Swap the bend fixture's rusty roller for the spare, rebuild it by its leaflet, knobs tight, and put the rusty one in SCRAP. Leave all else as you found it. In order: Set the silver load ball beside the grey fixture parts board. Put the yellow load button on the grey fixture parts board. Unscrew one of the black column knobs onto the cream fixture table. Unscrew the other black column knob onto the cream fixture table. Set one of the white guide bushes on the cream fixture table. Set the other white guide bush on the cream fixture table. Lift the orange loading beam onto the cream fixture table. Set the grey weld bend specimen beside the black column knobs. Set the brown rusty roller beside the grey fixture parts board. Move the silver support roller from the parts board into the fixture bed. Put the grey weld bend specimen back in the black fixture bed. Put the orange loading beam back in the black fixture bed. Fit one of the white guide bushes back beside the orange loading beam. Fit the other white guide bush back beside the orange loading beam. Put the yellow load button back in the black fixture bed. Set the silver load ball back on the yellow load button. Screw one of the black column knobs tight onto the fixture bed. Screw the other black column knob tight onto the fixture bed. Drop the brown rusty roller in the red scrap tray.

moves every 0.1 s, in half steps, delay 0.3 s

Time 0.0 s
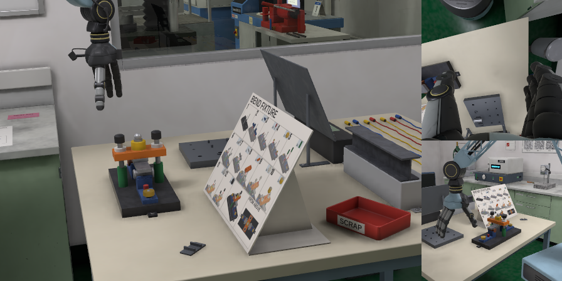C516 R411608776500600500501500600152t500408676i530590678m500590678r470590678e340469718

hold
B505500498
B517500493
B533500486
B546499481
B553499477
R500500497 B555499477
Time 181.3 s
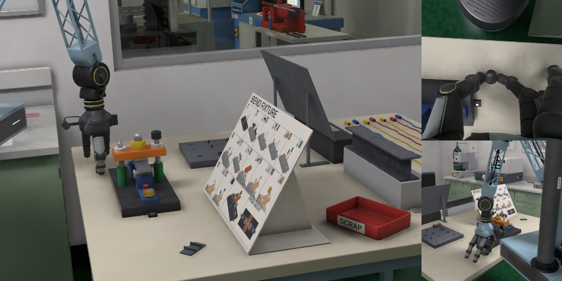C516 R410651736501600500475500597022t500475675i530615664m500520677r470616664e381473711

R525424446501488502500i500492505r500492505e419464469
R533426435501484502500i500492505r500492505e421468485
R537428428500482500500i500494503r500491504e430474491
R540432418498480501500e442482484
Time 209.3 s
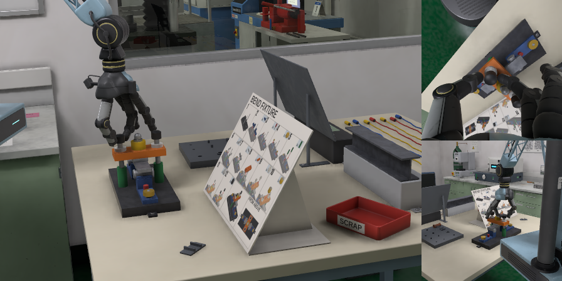C516 R434616687500600499553500585032t500469675i530609668m500524676r470610669e357461695

R538458530500492500500t500489501m500511501r500504497
R566476552500486500500t500488500m500512500
R589496567500480500500m500509500
R602510575499478498500t500496500
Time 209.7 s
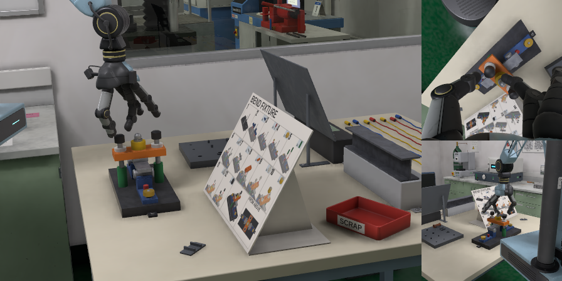C516 R436608687501600499553500585045t500463676i530623658m500532678r470622659e352460697

R604518578499478498500t500499500
R604524581500478497500
R605528580499476496500
R605530576499476496500
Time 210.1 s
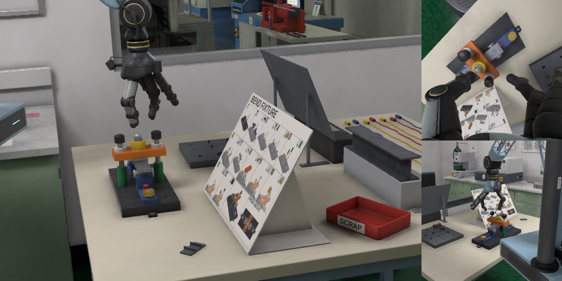C516 R453606700501600499542501591067t500453676i530624657m500543678r470625657e363463698

R603532577499478496500
R603534577499478496500e583558532
R604536578502478496500e582562533
R604536578502476496500
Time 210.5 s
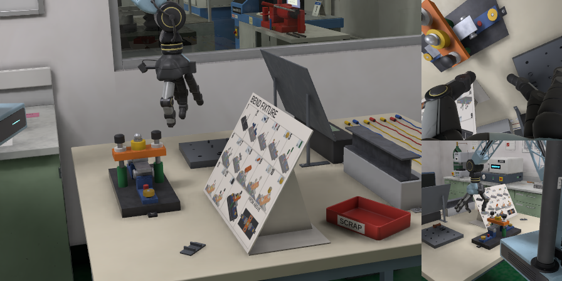C516 R474611717502600498526501597068t500453676i530624657m500544678r470625657e382473702

R605538576501478494500
R602540575499478496500
R601540578501478494500
R602544575501478494500
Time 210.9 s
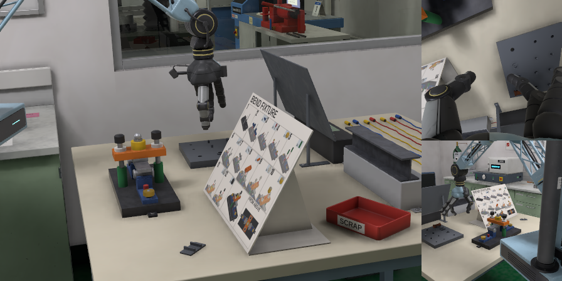C516 R496618733503600499510500599068t500453676i530624657m500544678r470625657e400486709

R597544571501478494500
R592542568500480497500
R575536555500484497500
R552530536502488496500
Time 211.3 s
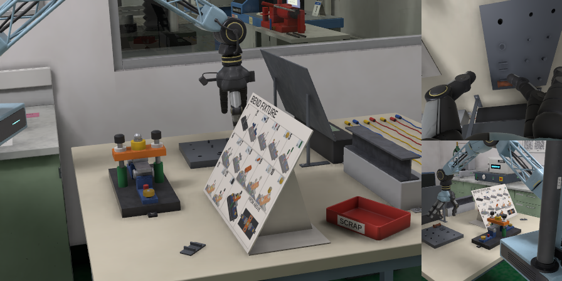C516 R517626749505600500494501600068t500453676i530624657m500544678r470625657e416505716

R528518519
R512508506
hold
hold
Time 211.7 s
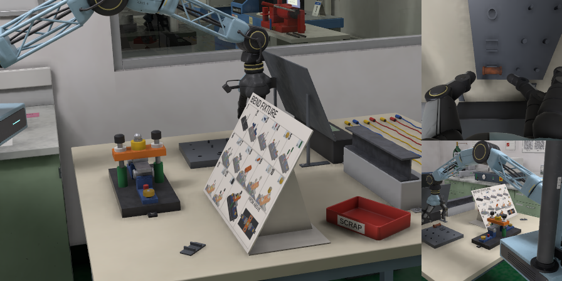C516 R533634761505600501482500598068t500453676i530624657m500544678r470625657e427524723

hold
hold
R499512498499498498500
R499528498
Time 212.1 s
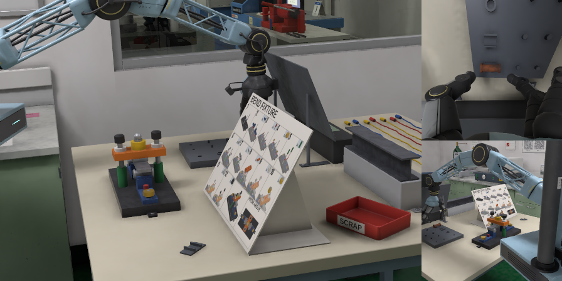C516 R534635762507600501482500598068t500453676i530624657m500544678r470625657e428526723

R498540497500498500500
R499542496500496500500t500502500m500498500
R499534496t500505500m500495500
R499524498
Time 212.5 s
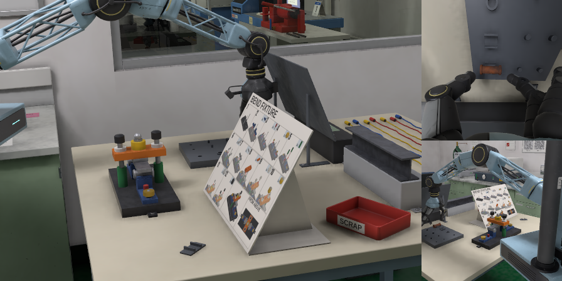C516 R534639762507600501481501598068t500453676i530624657m500544678r470625657e428527723

R499512498t500505500m500495500
Rt500505500m500495500
Rt500505500m500495500
Rt500505500m500495500
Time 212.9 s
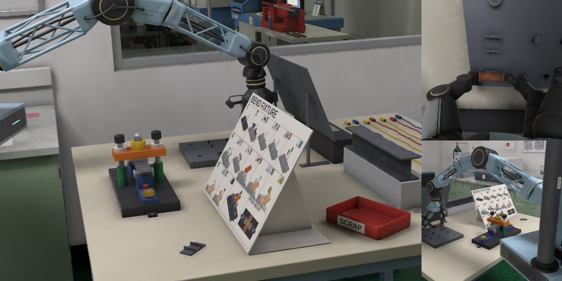C516 R534646761507600501479501598060t500456676i530624657m500540678r470625657e430530723

Rt500506500m500500499
Rt500501500m500499500
Rt500506499i500497502m500489498r500498502
Rt500511497i500493506m500479495r500494505
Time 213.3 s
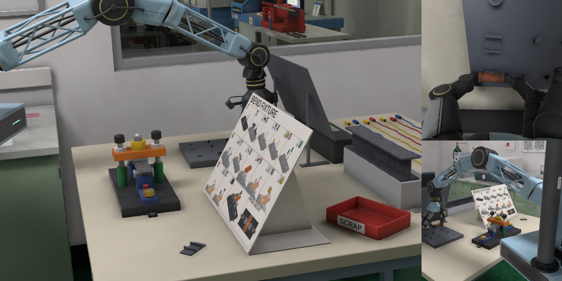C516 R534646761507600501479501598052t500461676i530624657m500536678r470625657e430530723

R500496500t500515496i500493506m500474493r500492507
R500486500i500492506m500476493r500492507
R500470500t500517496i500492506m500475493r500492506
R497446500500498500500i500492506r500492506
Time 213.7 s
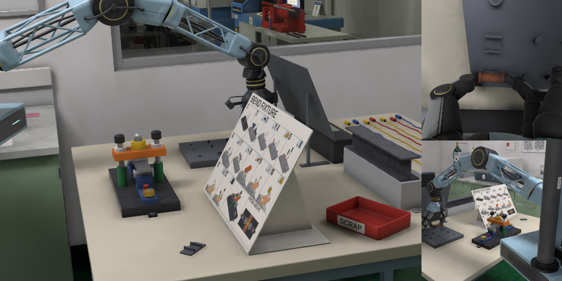C516 R534646761507600501479501598049t500462676i530620661m500534678r470621660e430530723

R494422499500496500500i500492505r500492505
R489398495500490500500i500492505r500492505
R481384491502482499500i500492505
R472378485500476497500i500492505r500493504
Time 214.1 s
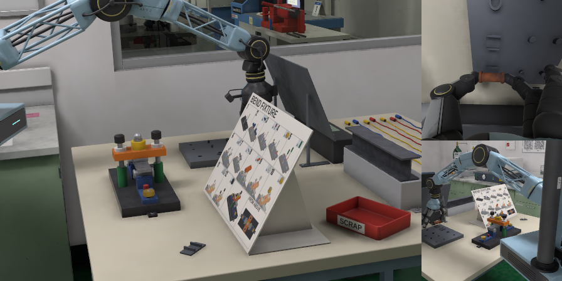C516 R534638761507600501478501598048t500463676i530611668m500534678r470612667e429527723

R467376481500472497500i500493504r500494503
R464378484502468499500
R462380480502464499500r500496502
R458382478502462499500i500498501r500496502
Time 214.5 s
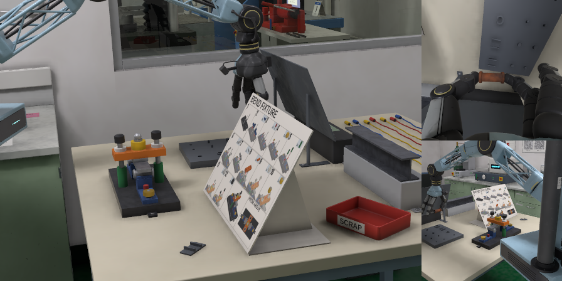C516 R529614759509600502465501594048t500463676i530602674m500534678r470604672e422513718

R456384479502460499500
R458396478502462499500
R462412480503464498500i500499500r500498501
R470440485503472500500
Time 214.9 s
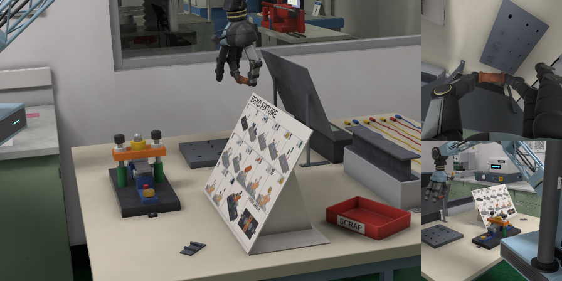C516 R521589755510599506442501581048t500463676i530598675m500534678r470598675e411497710

R480464489501482502500
R492486496501490502500i500498501r500498500
hold
R499498498
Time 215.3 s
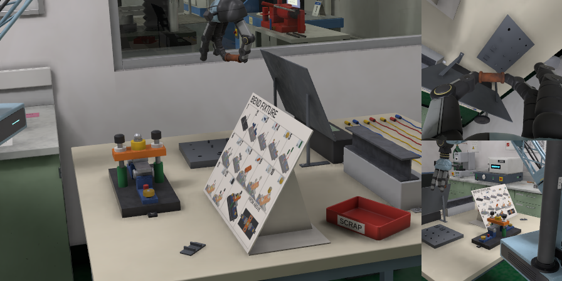C516 R513573752510599510425501566048t500463676i530597676m500534678r470596676e401487703

hold
R500500500
B501500496
B501500489
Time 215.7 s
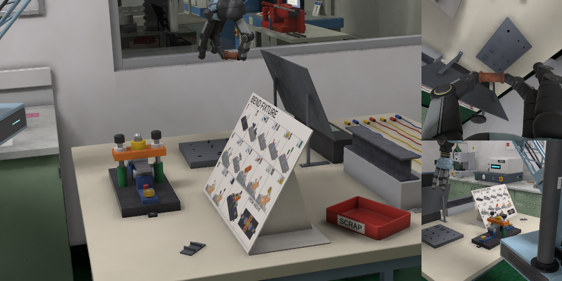C516 R513572751509599510423501563048t500463676i530595677m500534678r470594676e400487702

B502500479
R499498496 B503500471
R499498496 B504500463
B504500456
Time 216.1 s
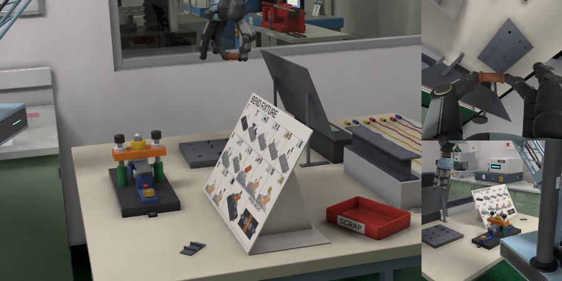C516 R514573747509599510424501565048t500463676i530595677m500534678r470594676e401487701

R500498497 B504500449
R500498497 B505500443
B506500437
B507500431
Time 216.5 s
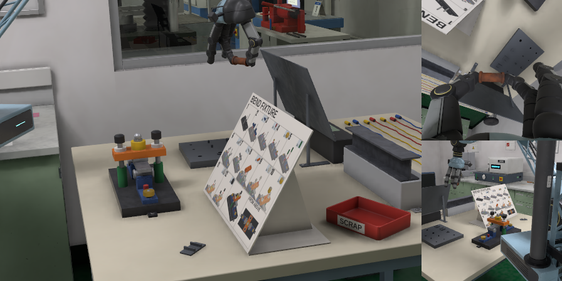C516 R519573723510599509432501573048t500463676i530595677m500534678r470594676e401487690

R499498498 B507500426
R498498497 B507499423
B508499421
R499498498 B508499419
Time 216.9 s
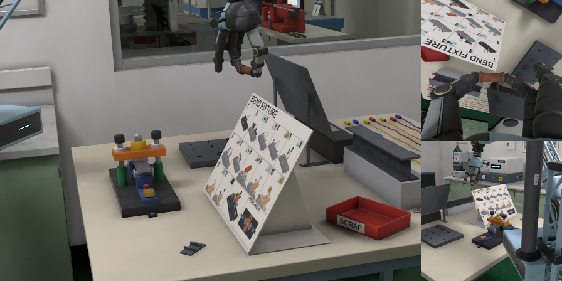C516 R521573681512599507447501585048t500463676i530595677m500534678r470594676e400487672

B508499418
B508499418
B508499419
B508500420
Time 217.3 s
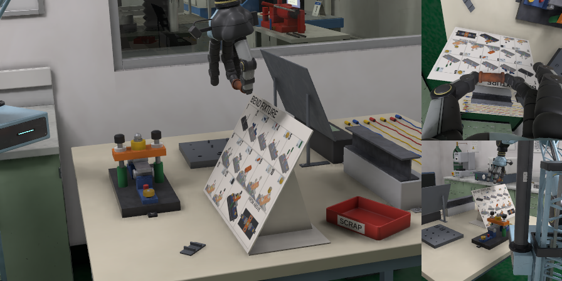C516 R513573631513599504467501594048t500463676i530595677m500534678r470594676e393487651

B508500423
B507500427
B507500431
R500498503 B506500436
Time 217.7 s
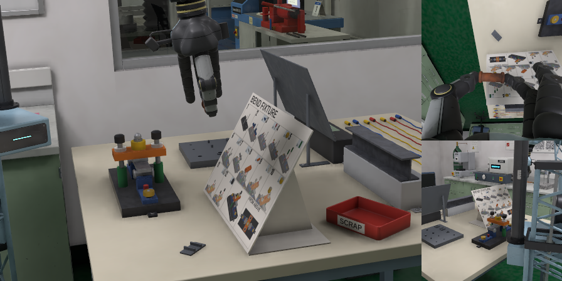C516 R494573584514599501490500599048t500463676i530595677m500534678r470594676e381487630

B506500442
B505500449
R501498502 B504500456
B503500463
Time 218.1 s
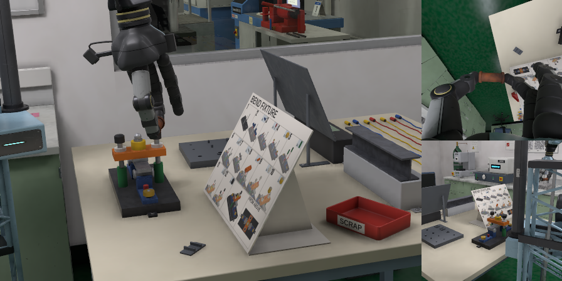C516 R469573548514599498509500600048t500463676i530595677m500534678r470594676e367487615

R501498502 B503500472
B503500481
R502498503 B502500489
R502498503498500501500 B502500496
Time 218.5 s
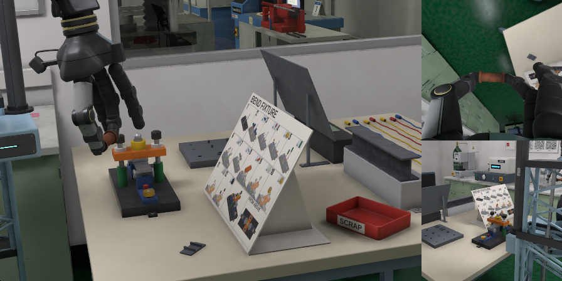C516 R450573529513599497522500598048t500463676i530595677m500534678r470594676e356487607

B508500500
B519500501
B531500499
B541500497
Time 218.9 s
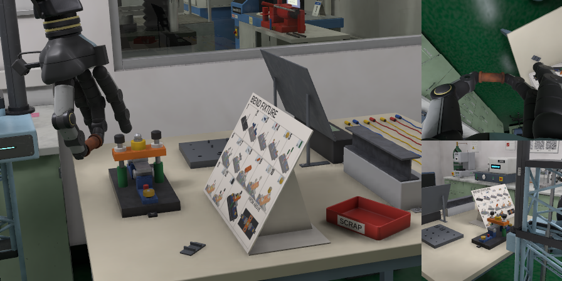C516 R446572524513599496524501597048t500463676i530595677m500534678r470594676e353487605

B550500497
B558500498
B564500498
B567500498
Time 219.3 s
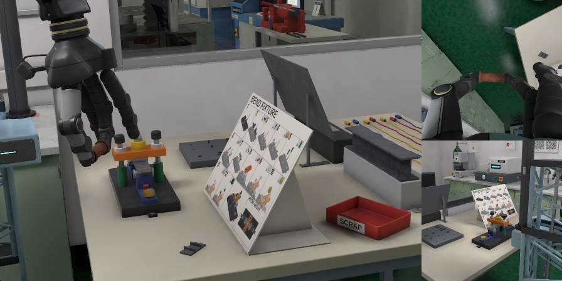C516 R452572512513599495524501597048t500463676i530595677m500534678r470594676e358487594

B569500499
B569500499
B567499499
B562499499
